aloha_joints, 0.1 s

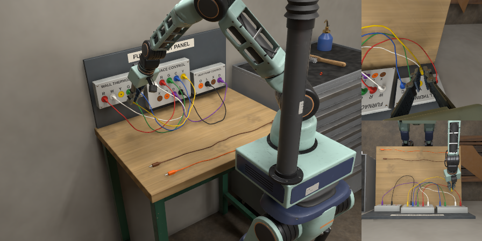R joints -56 34 -37 103 39 17 -18, 614 271 180, 55 15 -82, -25 97 1, 11. Torso joints 408. Base. Camera -622 742 785, 77 -42 -48, -51 -86 -6
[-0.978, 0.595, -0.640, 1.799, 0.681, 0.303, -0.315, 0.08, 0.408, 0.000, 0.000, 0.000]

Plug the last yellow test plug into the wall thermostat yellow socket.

[-1.058, 0.755, -0.799, 1.647, 0.674, 0.399, -0.085, 0.00, 0.408, 0.000, 0.000, 0.000]
